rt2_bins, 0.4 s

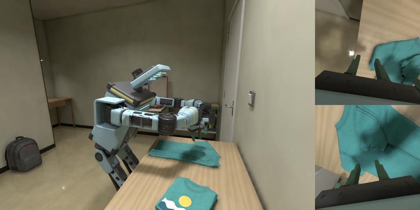R 538 61 888, 6 14 -99, -76 -63 -13, 42. L 601 252 869, 5 -14 -99, -1 -99 14, 42. Base. Camera 585 -972 1346, -30 93 -20, 95 31 -2

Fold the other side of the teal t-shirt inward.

0 74 132 124 116 134 176 158 123 122 128 131 130 128 158 128 128 128
